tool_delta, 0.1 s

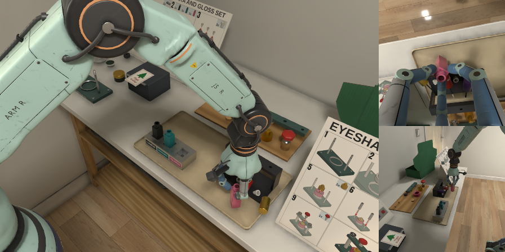R 121 692 515, 0 100 0, -14 0 99, 24, tips 0 -19 146, 18 10 146, -17 10 146. Base. Camera 766, 0 68 73, 100 0 0

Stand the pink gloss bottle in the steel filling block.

R500500496500500500485t500507497i489494495m511494495 B500500500
